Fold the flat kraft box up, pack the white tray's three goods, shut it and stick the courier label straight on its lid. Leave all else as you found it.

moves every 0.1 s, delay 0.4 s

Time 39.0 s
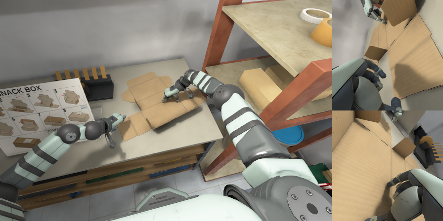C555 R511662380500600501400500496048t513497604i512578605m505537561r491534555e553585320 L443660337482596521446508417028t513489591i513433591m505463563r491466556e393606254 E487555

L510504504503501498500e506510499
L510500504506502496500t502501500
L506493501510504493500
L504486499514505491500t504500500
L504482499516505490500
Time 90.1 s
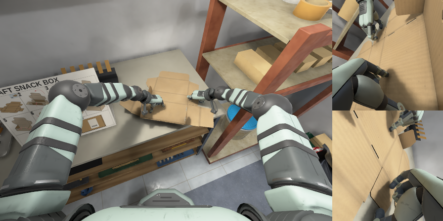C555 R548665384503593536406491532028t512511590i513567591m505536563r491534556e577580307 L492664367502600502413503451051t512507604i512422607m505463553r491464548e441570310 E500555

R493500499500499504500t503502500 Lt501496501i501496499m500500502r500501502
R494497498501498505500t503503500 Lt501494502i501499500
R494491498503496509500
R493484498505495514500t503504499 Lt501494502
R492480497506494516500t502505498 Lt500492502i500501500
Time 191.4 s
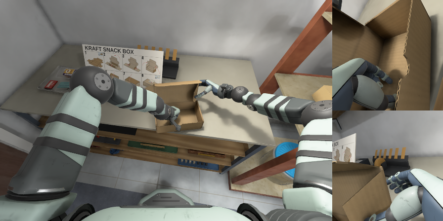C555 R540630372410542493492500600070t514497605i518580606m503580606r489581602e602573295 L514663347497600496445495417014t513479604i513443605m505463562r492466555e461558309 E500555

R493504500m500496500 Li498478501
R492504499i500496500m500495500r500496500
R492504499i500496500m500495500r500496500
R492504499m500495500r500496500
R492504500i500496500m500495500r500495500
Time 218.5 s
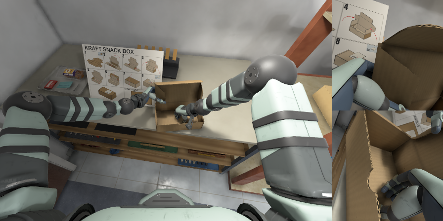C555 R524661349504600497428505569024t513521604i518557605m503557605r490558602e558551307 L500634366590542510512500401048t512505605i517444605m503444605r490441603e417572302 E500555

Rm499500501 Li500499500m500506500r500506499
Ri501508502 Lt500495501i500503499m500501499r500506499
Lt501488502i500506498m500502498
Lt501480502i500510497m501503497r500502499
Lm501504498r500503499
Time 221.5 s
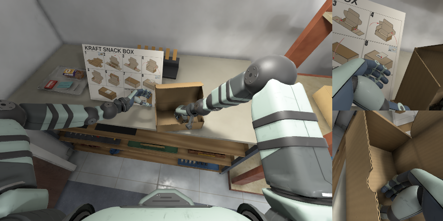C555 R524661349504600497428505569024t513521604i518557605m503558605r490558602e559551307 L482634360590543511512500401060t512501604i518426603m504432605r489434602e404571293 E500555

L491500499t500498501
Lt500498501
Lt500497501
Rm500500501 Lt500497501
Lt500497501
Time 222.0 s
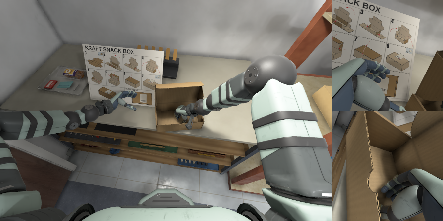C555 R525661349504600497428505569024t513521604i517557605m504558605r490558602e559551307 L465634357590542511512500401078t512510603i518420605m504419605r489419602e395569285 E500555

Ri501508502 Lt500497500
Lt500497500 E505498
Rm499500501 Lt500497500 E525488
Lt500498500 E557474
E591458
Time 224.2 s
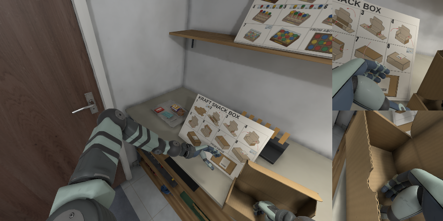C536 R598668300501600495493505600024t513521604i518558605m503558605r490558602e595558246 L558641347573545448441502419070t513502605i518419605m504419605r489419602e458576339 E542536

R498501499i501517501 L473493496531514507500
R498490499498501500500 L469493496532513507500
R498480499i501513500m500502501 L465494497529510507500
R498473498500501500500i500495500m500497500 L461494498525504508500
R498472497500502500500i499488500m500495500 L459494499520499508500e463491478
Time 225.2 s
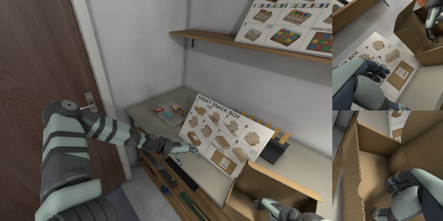C536 R597659299500600493495507600042t512515604i518572606m503567606r490564602e593549243 L526636345541591499412540475070t513502605i518419605m504419605r489419602e429560326 E542536

R491490482502525499500 L446500513493470504500e530464492
R490498482502525499500 L447500514493470504500e536469496
R491505482502524499500 L448500513493470504500e542475499
R494512486502518499500 L449499513494470505500e547480502
R497520493501509500500 L449499514494470505500e550486504
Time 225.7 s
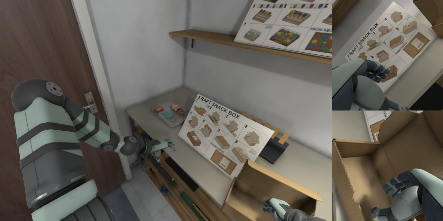C536 R594647293499600497530503595037t512515604i517564606m503564606r490564602e586536240 L501635351530595511425530441070t513502605i518419605m504419605r489419602e432539318 E542536

R498525497 L450499514494471505500e542492503
R500526498 L449500513493471504500e532495500
R500519499 L448499513493470504500e526498500
R499509499 L447499513494470504500e525501503
L447499513494470505500e522505506
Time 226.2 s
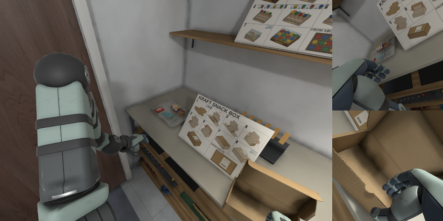C536 R591651287500600500560499580037t513515604i517564606m503564606r490564602e579537247 L473635359516598512467516407070t513502605i518419605m504419605r489419602e455526317 E542536

L448499513493470505500e518509509
L460498511495477504500e512509508
L481499504498489502500e506506505
hold
L500499498500499500500
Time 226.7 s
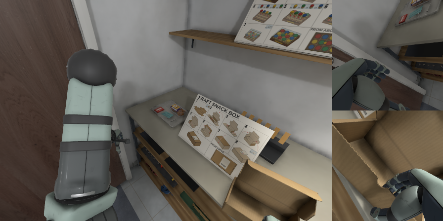C536 R591659287500600500560500580037t513515604i517564606m503564606r490564602e580544251 L444635366503600504519504402070t513502605i518419605m504419605r489419602e467526318 E542536

R500499498 L500499498
hold
hold
hold
R501499497 L500499498
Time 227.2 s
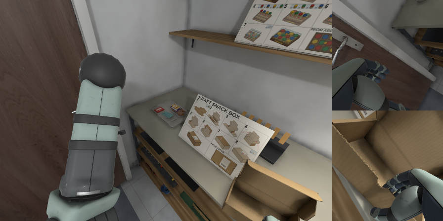C536 R591659287500600500560500580037t513515604i517564606m503564606r490564602e580544250 L433635369500600500540500408070t513502605i518419605m504419605r489419602e470528320 E542536

hold
hold
R500500499 L500499498
hold
E499502
E488515
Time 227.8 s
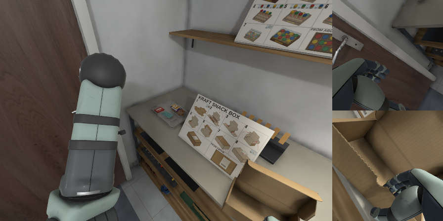C536 R591659286500600500560500580037t513515604i517564606m503564606r490564602e580544250 L433635369500600500540500408070t513502605i518419605m504419605r489419602e470528320 E542536

E472534
E462547
E467540
hold
hold
hold
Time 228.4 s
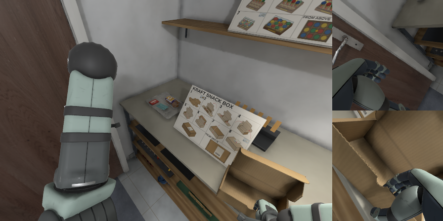C540 R587657292500600500555500583037t513515604i517564606m503564606r490564602e579542256 L424633365500600500546500411070t513502605i518419605m504419605r489419602e464526319 E538540

hold
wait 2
R501499498500501500500i500498500m500499500
R502499498t500504501i500495500m500495500r500496500
Ri500494500m500494500r500495500
Rt500505500i500494500m500494500
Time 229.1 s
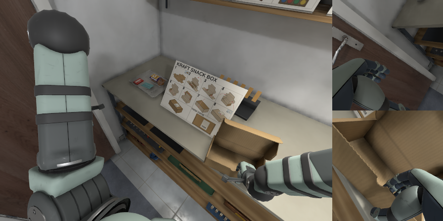C547 R581655301500600500547500588037t513515604i517564606m503564606r490564602e576539264 L412631359500600500554500416070t513502605i518419605m504419605r489419602e456524316 E533547

Rt500506500i500494500m500494500r500495500
Rt500506500i500494500m500494500r500495500
Rt500505500i500494500m500494500r500495500
Rt500505500i500494500m500494500r500495500
Rt500506500i500494500m500494500r500495500
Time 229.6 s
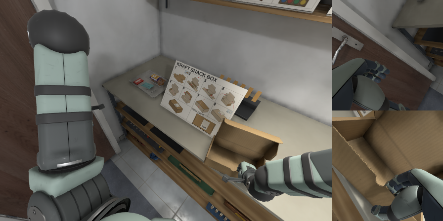C547 R581655301500600500548500588026t513519605i517557606m503558606r490560602e576539264 L412631359500600500554500416070t513502605i518419605m504419605r489419602e456524316 E533547

Rt500506500i500494500m500494500r500495500
Rt500506499i500493499m500494499r500495500
Rt500506499i500494499m500494499r500495500
Rt500506500r500495500
R504500495500503500500t500502500i500499500m500499500r500495500
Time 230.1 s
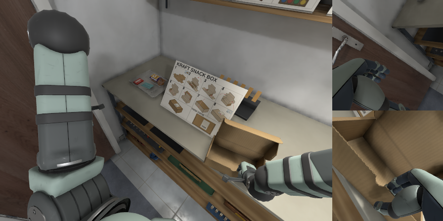C547 R581655301500600500548500588009t513527605i517549606m503549606r490552602e576539264 L412631359500600500554500416070t513502605i518419605m504419605r489419602e456524316 E533547

R509499489500507500500t501507497i500496498m500499499r500493500
R511499486500511500500t501514494i499492497m500496498r500493500
R509499489500513500500t502519491i499489495m500494497r501497499
R505499495500514500500r501496498
R502499501500514500500t502518492i499487495
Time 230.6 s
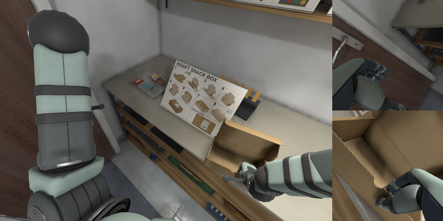C547 R582655300500600500550500586000t513532605i518544606m503544606r489545602e576539264 L412631359500600500554500416070t513502605i518419605m504419605r489419602e456524316 E533547

R499499505500514500500i499488495r500498499e492506506
R497500506500514500500e498508505
R498500507500514500500e499509505
R498500508500514500500e498510505
R497499506500510500500e499508504
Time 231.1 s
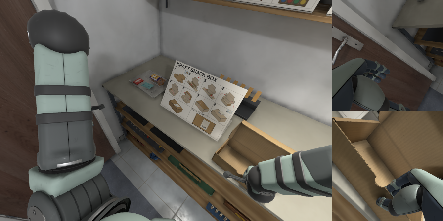C547 R585654298500600500570500572000t513533604i517543605m503542605r490541602e573540265 L412631359500600500554500416070t513502605i518419605m504419605r489419602e456524316 E533547

R498499502500505500500
hold
hold
hold
Rt500510497i499494498m501498499r500499499
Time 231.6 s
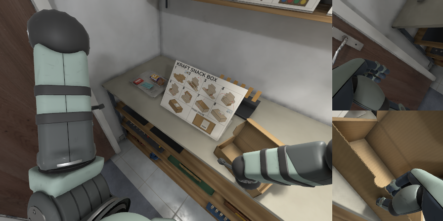C547 R584654302500600500584500555000t513533604i518542605m503542605r489542602e572544267 L412630359500600500554500416070t513502605i518419605m504419605r489419602e456524316 E533547

Rt499500500i500499500m500499500r500500501
Rt500499500i500501500m500501500r500501500
hold
Rt500500499i500504500m500502499r500502499
Rt500500499i500503500m500502500r500502500
Rt500497499i501508500m500506500r500506500
Rt500492500i501515499m500510501r501507500
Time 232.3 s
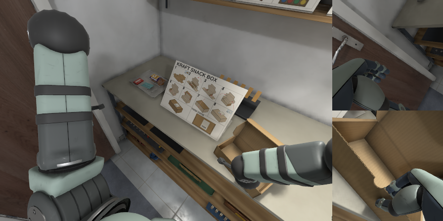C547 R584654302500600500584500554000t513530605i518543606m503543605r489542603e572544268 L412631359500600500554500416070t513502605i518419605m504419605r489419602e456524316 E533547

Rt500488500i500516499m500513501r500511500
Rt500488500i499515499m500513500r500513500
Rt500490500i499510500m500511500
Rt500495500r500510500
hold
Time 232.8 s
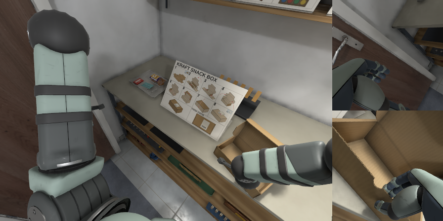C547 R584654302500600500584500554008t513527604i519547606m503549605r490547602e572544268 L412631359500600500554500416070t513502605i518419605m504419605r489419602e456524316 E533547

hold
hold
hold
R501492498
R501477499m501500500
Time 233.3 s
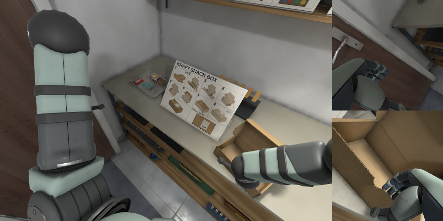C547 R584654302500600500584500554037t513514604i518564605m503564605r490564602e572544268 L412631359500600500554500416070t513502605i518419605m504419605r489419602e456524316 E533547

R501465497501497499500
R503462493501493499500
R506466487503486499500
R510472479505477498500
R512478474506471498500
R513481474506471498500
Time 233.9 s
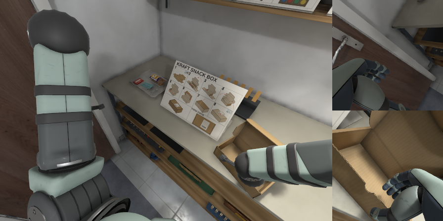C547 R584646301500600501583499556037t513514604i518564605m503564605r490564602e572537264 L412631359500600500554500416070t513502605i518419605m504419605r489419602e456524316 E533547

R512483475506472498500e554495435
R511483476506473498500e553504426
R511483477505474497500e550515419
R512483475505473497500e541525412
R513482473506470497500e526528411
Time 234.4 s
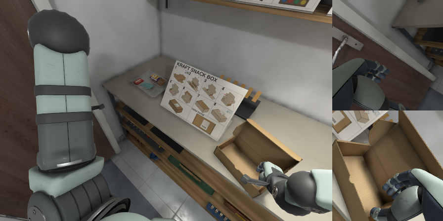C547 R588633293502600508558493581037t513514604i518564605m504564605r490564602e590524242 L412631359500600500554500416070t513502605i518419605m504419605r489419602e456524316 E533547

R513481472507468498500e511525420
R512481473507468498500e498514441
R508487481505477498500e494504470
R503494491502489498500e496498492
hold
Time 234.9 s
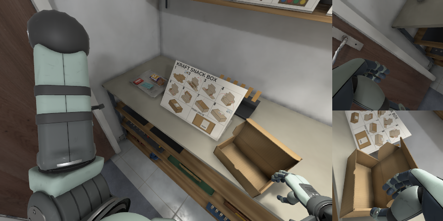C547 R593624281499598518513482598037t513514604i518564605m504564605r490564602e611531198 L412630359500600500554500416070t513502605i518419605m504419605r489419602e456524316 E533547

R500500500499500500500
hold
hold
B499502497
B498507489
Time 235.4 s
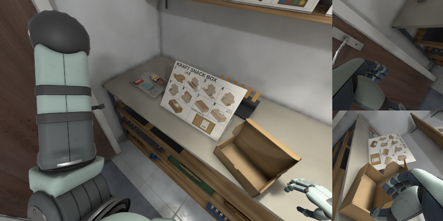C547 R597618273493596526474473593037t513514604i518564605m504564605r490564602e610535183 L412631359500600500554500416070t513502605i518419605m504419605r489419602e456524317 E533547

B496515479
B494522468
B492529459
B491535450
B490541442
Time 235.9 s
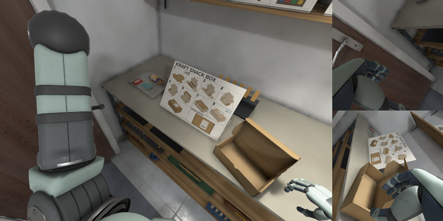C547 R596618273493597525475474593037t513514604i518564605m504564605r490564602e609535183 L412630359499600500554500416070t513502605i518419605m504419605r489419602e455524317 E533547

B489545435
B489549429
B488552425
B488555421
B487557419
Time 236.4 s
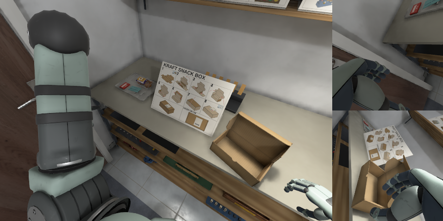C547 R596618273493597525475474593037t513514604i518564605m504564605r490564602e610535183 L412630359500600500554500416070t513502605i518419605m504419605r489419602e455524317 E533547

B487558417
B487556419
B488555421
B488553423
B489550428
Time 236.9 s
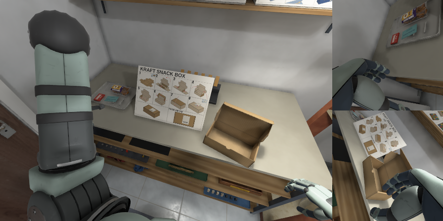C547 R597618273493597525475474593037t513514604i518564605m504564605r490564602e610535183 L412630359500600500554500416070t513502605i518419605m504419605r489419602e456524317 E533547

B489546434
B490541441
B491536448
B492530457
B494523467
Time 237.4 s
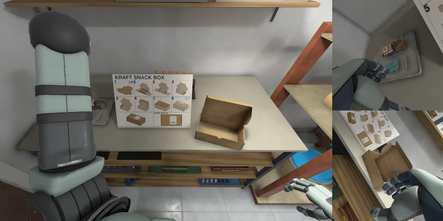C547 R597618273493597525475474593037t513514604i518564605m504564605r490564602e611535183 L412631359500600500554500416070t513502605i518419605m504419605r489419602e456524317 E533547

B496515477
B498508487
hold
hold
hold
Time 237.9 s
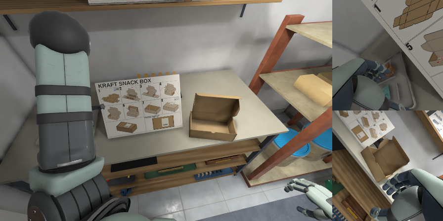C547 R597618273493597525474474593037t513514604i518564605m504564605r490564602e611535183 L412631359500600500554500416070t513502605i518419605m504419605r489419602e457524317 E533547

hold
hold
hold
hold
hold
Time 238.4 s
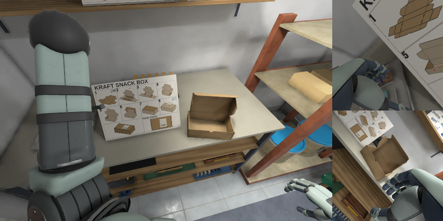C547 R597618273493597525475474593037t513514604i518564605m504564605r490564602e610535183 L412630359500600500554500416070t513502605i518419605m504419605r489419602e455524317 E533547

L478504497500489500500r500501500
L456509495500477500500t500495501i500503501m500501500
L446512494500472500500t500499500i500501500
L446512494500472500500t500497500i500502500
L447511494500473500500t500492500i500504500m500503500
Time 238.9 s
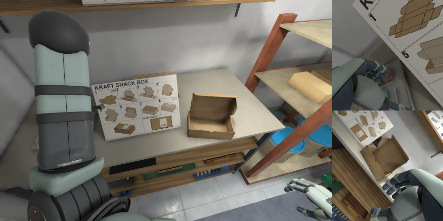C547 R597618273493597525475474593037t513514604i518564605m504564605r490564602e610535183 L411631359500600500555500416070t513502605i518419605m504419605r489419602e456524317 E533547

L448510494500473500500t500484501i499509501m500505500
L448510493500473500500t500503500i500498500m499500500
L447511493500472500500t500507499m500498500
L447511494500473501500
L447511494500473501500t500505499
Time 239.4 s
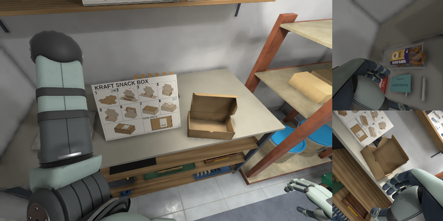C547 R597618273493597525475474593037t513514604i518564605m504564605r490564602e610535183 L383637356500600500588500453061t513496605i518423606m504421605r489420602e446533322 E533547

L448511494500473500500
L452510494501474500500
L470505496501484501500
L489501498
hold
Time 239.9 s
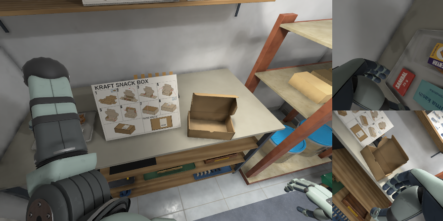C547 R597618273493597525475474593037t513514604i518564605m504564605r490564602e610535183 L355643353500600499600500502067t513500605i518420606m504420605r489420602e430548324 E533547

hold
L501498499500500500500
hold
hold
Lt500502500i500497500m500498500r500506500
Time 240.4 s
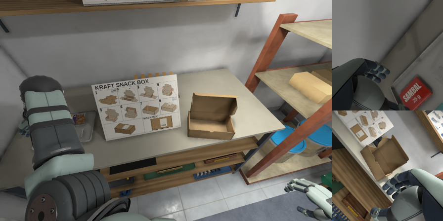C547 R597618273493597525475474593037t513514604i518564605m504564605r490564602e610535183 L345645352500600500598500522068t512501605i518420606m504420605r489420602e422560323 E533547

Lt500506500i501495500m501495500r500528492
Lt500508499i502495500m501492500r501544473
Lt500507499i502494499m501492500r502538458
L500499499r502519463
Lm501497500r501505478
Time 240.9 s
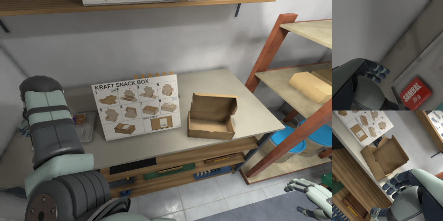C547 R597618273493597525475474593037t513514604i518564605m504564605r490564602e611535183 L345645352500600500598500522070t512502605i518418606m504419605r489423602e422560323 E533547

hold
Lr500500496
L500502498t500493501i500503501m500503500r500500498
L499509498t500491501i500507501m500507500
L499514498i500506501m500510500
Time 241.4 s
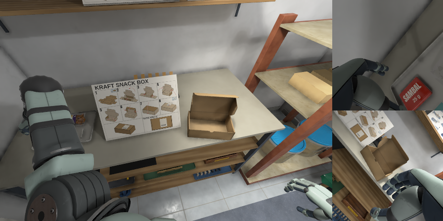C547 R597618273493597525475474593037t513514604i518564605m504564605r490564602e610535183 L345645352500600500598500522080t512510603i520412605m505411606r492466558e422560323 E533547

L498515497t500495500i500504500m500504500
L499514498i500503500m500504500
L499514498t500497501i500501500m500501500
L499514498t500491501i500503501m500505500r500500499
L499515497t500501500i500501500m500502500r500500501
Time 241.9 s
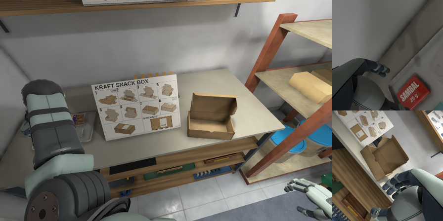C547 R597618273493597525475474593037t513514604i518564605m504564605r490564602e610535183 L344650352500600500598500522071t513501604i520418606m505418606r492466555e421563323 E533547

L499515498t500497500r500500499
L500515499t500492500i500504500m500504500r500500498
L501515499t500503500i500500499m500499500r500499500
L500516498m500499500r500500501
L500512498
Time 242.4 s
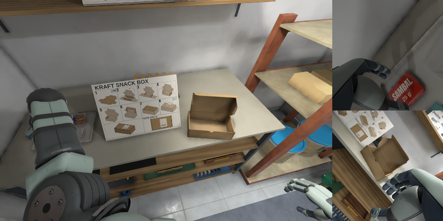C547 R597618273493597525475474593037t513514604i518564605m504564605r490564602e610535183 L343658351500600500598500522062t513496605i520421606m505422606r492466555e419570322 E533547

Li500499500
L502504499t500502499
Lt500503499m500498500
hold
Lt500500499i500504500m500504501
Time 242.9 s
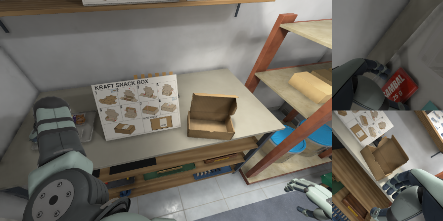C547 R597618273493597525475474593037t513514604i518564605m504564605r490564602e610535183 L343665351499600500598501522063t512498605i520422605m505423605r492466555e418577322 E533547

Lt500496500i500505500m500505501
Lt500495500i500505500
Lt500494500i500505500m499505500
Li500505500
Lt500494500i500505500
Lt500493500i500505500
Lm500505501
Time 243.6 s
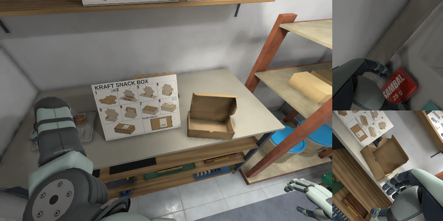C547 R597618273493597525475474593037t513514604i518564605m504564605r490564602e610535183 L343665351499600500598501522060t513498604i520426605m506423605r492466556e418578322 E533547

Li500505500m500505501
Lt500493500i500505500
Li500505500
Lt500494500i500505500
Li500501500
Lt500499500m500505500
Lt500495500i500502500m500502500
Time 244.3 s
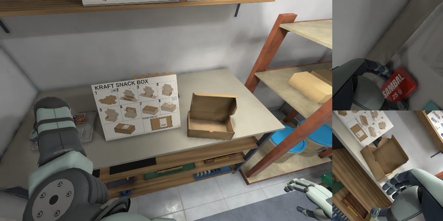C547 R597618273493597525475474593037t513514604i518564605m504564605r490564602e610535183 L342665351498600500598501522052t513493604i520431605m505425605r492466556e418578322 E533547

Lt501487500i500506500m500506500r500500498
Lt501480498i499510499m500509499
Lt501478497i499511499m500511499r500500497
Lt501478497i499513498
Lt502479496i499515497m500507499r500500498
Li499516497r500500498
Lt502479496i499515498m499507499r500500498
hold
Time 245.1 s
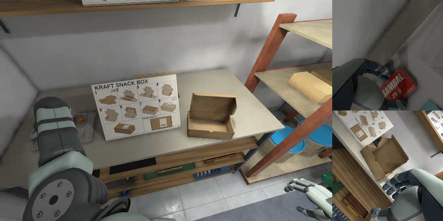C547 R597618273493597525475474593037t513514604i518564605m504564605r490564602e610535183 L343665352499600500598501522046t512490604i520432605m505431605r492466554e418577322 E533547

Lr500500498
hold
hold
L501500499m500506499r500499498
L501496499
